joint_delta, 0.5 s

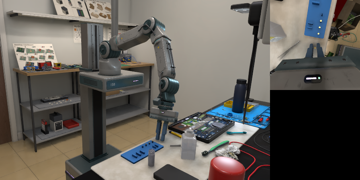R joints -3 66 -24 82 10 26 -120, 658 -200 18, 11 -32 -94, -96 -27 -2, 12. Torso joints 557. Base. Camera 1150 -848 409, -69 69 -23, 70 71 2

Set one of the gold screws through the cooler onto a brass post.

R500502500499502499499500 T502 B500500500
